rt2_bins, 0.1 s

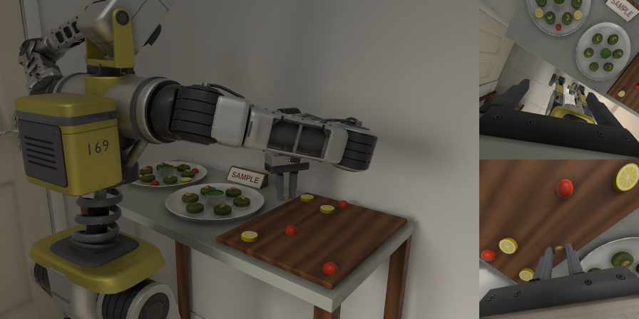R 428 -202 74, 1 0 -100, -82 57 -1, 25. L 218 218 332, 14 3 -99, 20 -98 0, 110. Base. Camera -491 -677 462, 79 54 -27, 56 -83 0

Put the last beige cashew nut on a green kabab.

0 121 145 128 127 127 125 204 128 128 128 128 128 128 0 128 128 128
